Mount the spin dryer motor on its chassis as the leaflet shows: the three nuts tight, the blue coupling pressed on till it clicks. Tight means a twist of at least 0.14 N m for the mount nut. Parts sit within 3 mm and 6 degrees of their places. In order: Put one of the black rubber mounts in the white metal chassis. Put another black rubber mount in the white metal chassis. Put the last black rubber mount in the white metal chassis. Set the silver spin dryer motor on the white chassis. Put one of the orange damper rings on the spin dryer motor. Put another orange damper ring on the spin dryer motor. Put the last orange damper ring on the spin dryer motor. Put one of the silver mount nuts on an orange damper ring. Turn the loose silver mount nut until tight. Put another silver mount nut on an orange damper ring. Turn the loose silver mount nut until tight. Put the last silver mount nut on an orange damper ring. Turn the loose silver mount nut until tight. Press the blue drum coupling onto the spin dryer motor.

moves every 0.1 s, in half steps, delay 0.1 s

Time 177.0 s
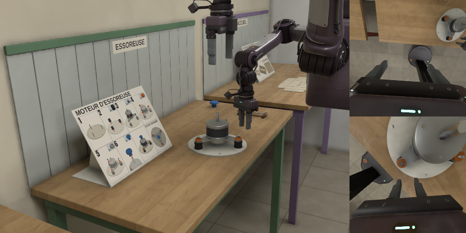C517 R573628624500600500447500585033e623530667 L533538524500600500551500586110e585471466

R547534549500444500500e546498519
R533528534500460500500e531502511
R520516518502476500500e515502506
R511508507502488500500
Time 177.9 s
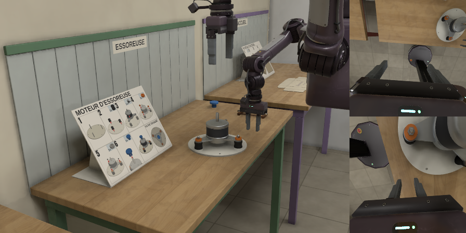C517 R582635635500600500418500557033e635531672 L533538524500600500551500586110e585471466

B512495500
B521491500
B529488499
B536485499
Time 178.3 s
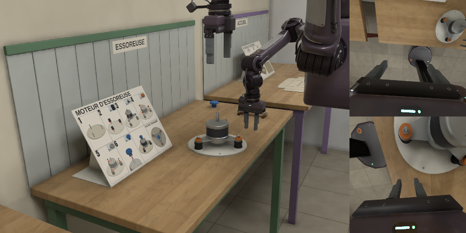C517 R580634638500600501418499557033e632531676 L530538527500600500551500586110e581471471

B541483499
B544481500
B547480500
B549480499
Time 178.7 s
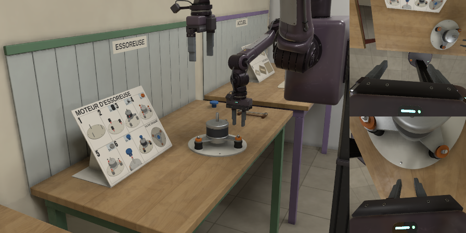C517 R568635655500600500418500558033e621531692 L518538544500600500552500586110e570471486

B549480499
B546481499
B543482500
B539484500
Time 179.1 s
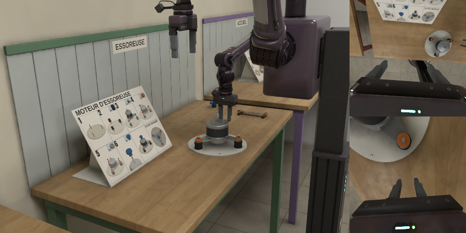C517 R554635673500600500418500558033e608531710 L504538563500600500552500586110e556471505

B533487500
B525490499
B517492499
B509496500
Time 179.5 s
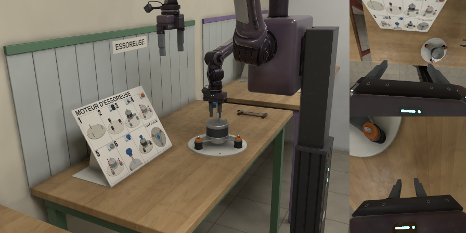C517 R545635687500600500418500558033e599530723 L495538576500600500552500585110e547471517

hold
hold
hold
hold
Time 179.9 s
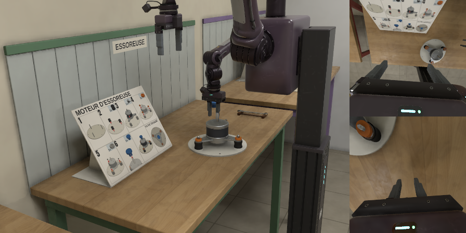C517 R544635688500600500418500558033e597530725 L494538578500600500552500585110e546471519

hold
hold
hold
hold
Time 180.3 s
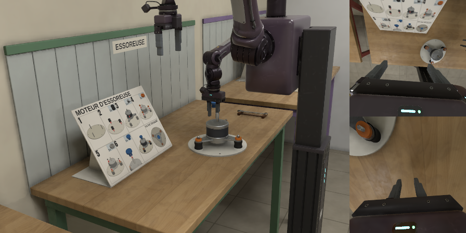C517 R543635688500600500418500558033e597531725 L493538578500600500552500585110e545471520

hold
hold
R509500509500490500500
R520500520500478500500
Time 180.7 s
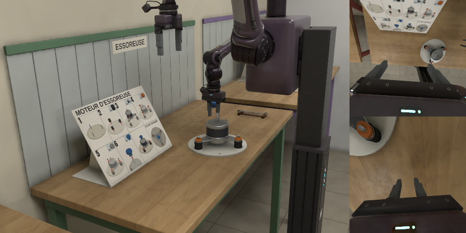C517 R544635688500600500418500558033e597531725 L494538578500600500552500585110e545471519

R536500536500460500500
R551500550500442500500
R562502559500432500500e587506515
R566504563500428500500e593510510
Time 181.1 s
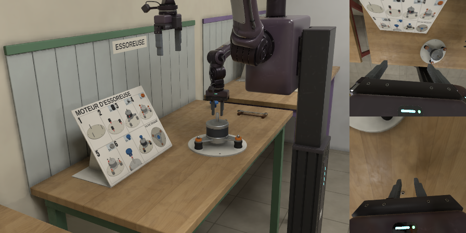C517 R551635696500600500405500531033e607529728 L493538578500600500552500585110e545471519

R555510552500440500500e572518504
R536512536500456500500e552516499
R520510520500476500500
R507508507502490500500
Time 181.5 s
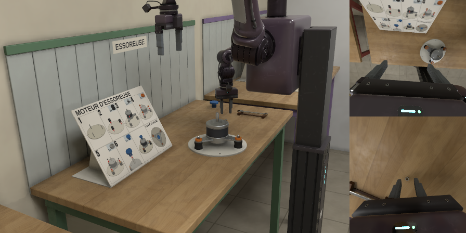C517 R563637707500600499401500487033e624533729 L494538578500600500552500585110e545471519

hold
hold
hold
hold
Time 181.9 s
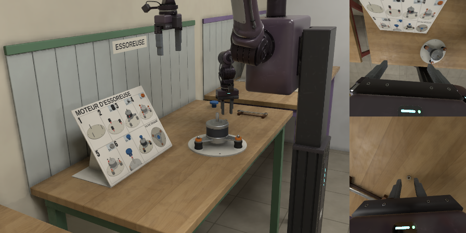C517 R563638708500600500402500483033e625533728 L494538578500600500552500585110e545471520

hold
hold
R500500498
hold
R500498498
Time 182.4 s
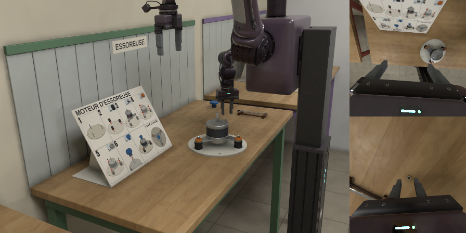C517 R563639708500600500402500483033e625533728 L494538578500600500552500585110e545471520

hold
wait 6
R502500498500490500500
R500504498500476500500
R500508500500456500500
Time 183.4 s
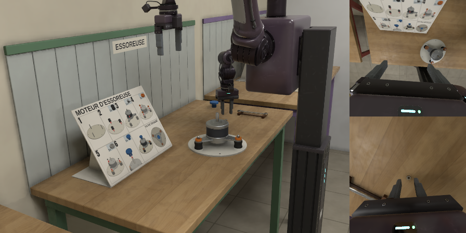C517 R563638708500600500402500480033e624533728 L494538578500600500552500585110e545471520

R498512502500440500500
R498518502500438500500e492510501
R498524500500442500500e490514501
R500526500500458500500
